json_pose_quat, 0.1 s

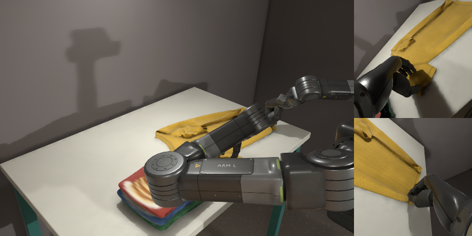R 531 -146 32, 5 0 -100, 100 0 5, 0, tips 14 42 124, 22 49 125, 5 49 126, -12 47 122, -28 49 109. L 445 143 31, 2 0 -100, -100 0 -2, 38, tips 14 -20 124, 22 -74 126, 3 -73 126, -13 -73 122, -28 -75 109. Base. Camera -184 723 629, 75 -46 -48, -51 -86 3
{"right": {"position": [0.531, -0.146, 0.032], "rotation": [0.016, 0.706, 0.708, 0.017], "gripper": 0.000, "thumb": [0.014, 0.042, 0.124], "index": [0.022, 0.049, 0.125], "middle": [0.005, 0.049, 0.126], "ring": [-0.012, 0.047, 0.122], "little": [-0.028, 0.049, 0.109]}, "left": {"position": [0.445, 0.143, 0.031], "rotation": [0.007, -0.707, 0.708, -0.007], "gripper": 0.038, "thumb": [0.014, -0.020, 0.124], "index": [0.022, -0.074, 0.126], "middle": [0.003, -0.073, 0.126], "ring": [-0.013, -0.073, 0.122], "little": [-0.028, -0.075, 0.109]}, "base": [0.000, 0.000, 0.000]}

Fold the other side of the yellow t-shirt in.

{"right": {"thumb": [0.020, 0.077, 0.103], "index": [0.018, 0.029, 0.115], "middle": [0.005, 0.037, 0.119], "ring": [-0.012, 0.048, 0.122]}, "left": {"position": [0.444, 0.143, 0.024], "gripper": 0.037, "thumb": [0.015, -0.020, 0.124], "little": [-0.028, -0.074, 0.109]}}
